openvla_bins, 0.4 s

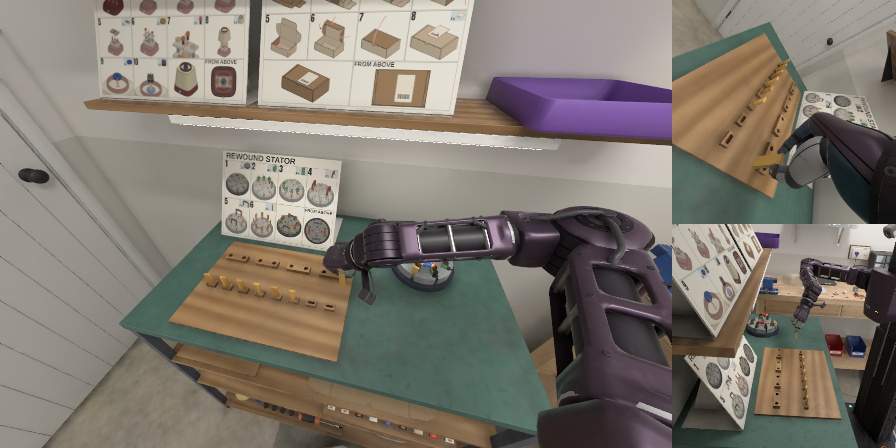R 14 118 535, 17 54 83, -92 -22 33, 5, tips 13 26 104, 13 52 105, 5 37 57, -8 35 50, -18 34 45. Base. Head -7 39. Camera 1420, 0 -77 -63

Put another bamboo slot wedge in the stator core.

165 108 146 121 177 156 0 128 128 128 128 128 128 128 128 128 128 128 128 128 128 128 128 128 128 128 128
